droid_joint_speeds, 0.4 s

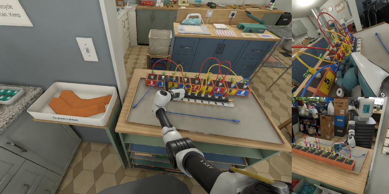R joints 33 1 49 -71 -61 161, 643 -379 76, 82 -35 -45, -38 -93 3, 0, tips 21 36 106, 20 54 107, 6 44 63, -10 41 57, -22 41 51. Torso joints 381. Base. Head -13 45. Camera 76 -19 644, 68 -16 -72, -23 -97 0

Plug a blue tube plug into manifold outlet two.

[-0.01, -0.01, 0.12, 0.04, -0.04, -0.11, 1.00, 0.001, 0.000, -0.003, 0.000, 0.000, 0.000, 0.000, 0.000, 0.000, -0.002, 0.002, -0.002, 0.000, 0.000, 0.000, 0.000, 0.000, 0.000, 0.000, 0.00, 0.00]
